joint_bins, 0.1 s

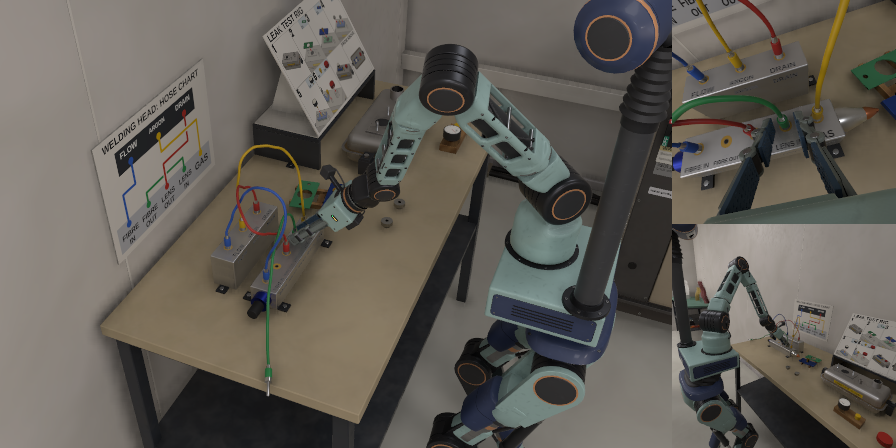R joints -41 38 -36 134 -15 -30 36, 559 48 78, 69 -1 -72, -2 -100 -1, 32. Torso joints 369. Base. Camera -39 1266 1204, 30 -72 -63, -92 -39 0

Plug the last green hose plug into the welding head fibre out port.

125 125 127 131 129 128 127 58 128 128 128 128
